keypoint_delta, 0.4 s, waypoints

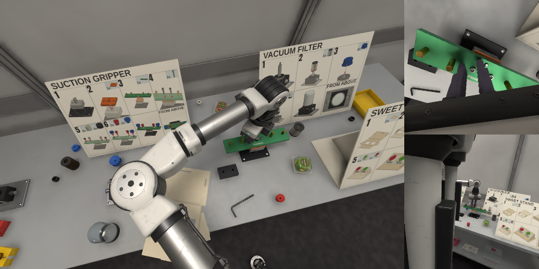R 151 559 299, 0 100 0, 63 1 77, 18. Base. Camera 655, -3 87 49, 100 4 0

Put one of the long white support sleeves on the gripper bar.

R492465500488500484511500514 B500500500
